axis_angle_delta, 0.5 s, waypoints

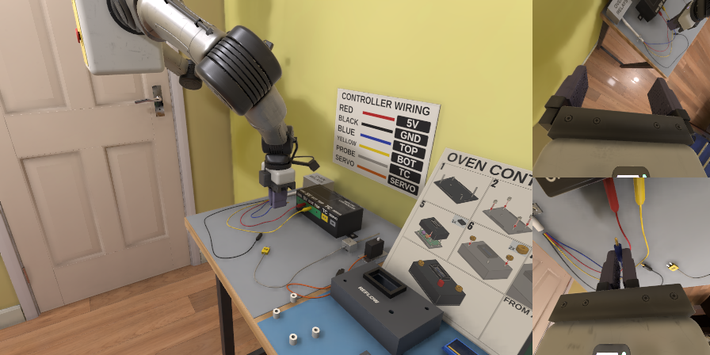R 288 -386 65, 0 0 -100, -5 -100 0, 8. L 425 -11 326, 11 -59 -80, -87 -45 21, 94. Base. Camera -116 -1053 460, 45 81 -38, 87 -49 -1

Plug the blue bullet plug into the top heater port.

right position: 3.6 -6.2 -1.2; rotation: 0.04 0.02 1.00 2.7; gripper: 0.0
left position: 0.0 0.0 0.0
